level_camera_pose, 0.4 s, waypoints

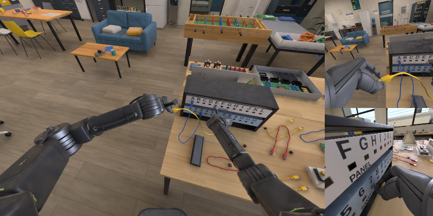R 380 651 491, 9 72 69, 99 0 -14, 0, tips 8 42 100, 16 39 101, 5 38 53, -9 36 47, -18 35 43. L 43 449 389, 52 85 9, 17 0 -98, 1, tips 14 -30 104, 15 -49 105, 6 -38 53, -9 -36 47, -18 -35 43. Base. Head 0 48. Camera 742, 0 75 67, 100 0 0
R595663373509572569599500486000t500500500i500500500m500500500r500500500l500500500 L511612347552585509517500402001t500500500i500500500m500500500r500500500l500500500 B500500500 E500500

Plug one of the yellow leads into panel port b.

Rt505488505i498505505m500499509r500498508l501498507 L511612347552585509517500402000t503485495i502515494l501501501
